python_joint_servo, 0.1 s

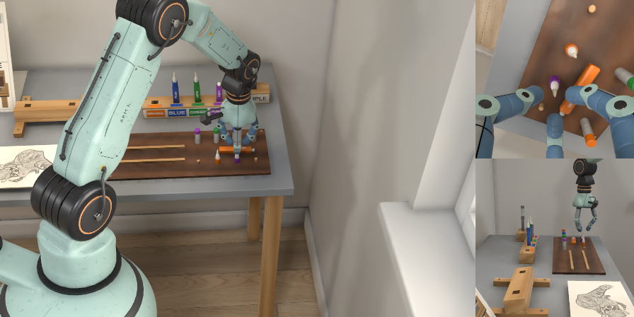R joints 14 28 104 4 39 -40, 454 -119 874, 0 0 -100, 92 39 0, 27, tips 0 -22 147, 18 11 147, -19 11 147. Torso joints 250. Base. Camera -658 -606 2015, 65 29 -70, 41 -91 1
arm.servo_j([0.246, 0.487, 1.821, 0.067, 0.683, -0.698])
arm.gripper.move(0.027)
arm.move_thumb(0.000, -0.022, 0.147)
arm.move_index(0.018, 0.011, 0.147)
arm.move_middle(-0.019, 0.011, 0.147)
torso.move(0.250)
base.move(0.000, 0.000, 0.000)

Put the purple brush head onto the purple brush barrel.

arm.servo_j([0.243, 0.523, 1.827, 0.070, 0.643, -0.698])
arm.move_index(0.019, 0.011, 0.147)
